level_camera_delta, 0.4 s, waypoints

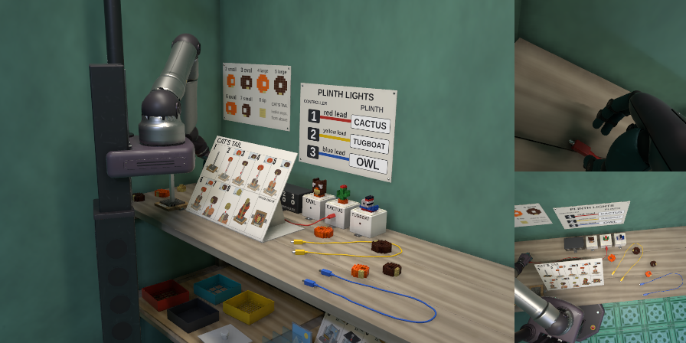R -177 549 2079, -2 100 4, 89 0 46, 35, tips 15 22 124, 23 73 125, 6 72 125, -10 40 66, -22 39 60. Base. Camera 602, 0 24 97, 100 0 0

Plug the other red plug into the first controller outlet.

R499537501500498499489t500506500i500494500m500493500r500499500l500500500 B500500500
